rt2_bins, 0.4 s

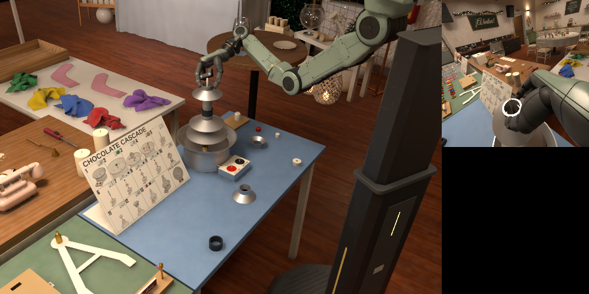R 612 315 380, -58 39 -72, 56 83 0, 27, tips 19 23 149, 20 85 150, 8 54 76, -13 52 68. Base. Camera -770 996 1113, 73 -40 -56, -46 -89 3

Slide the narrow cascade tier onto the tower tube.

0 129 128 91 128 128 128 228 129 128 127 128 129 128 128 128 128 128 128 128 128 128 128
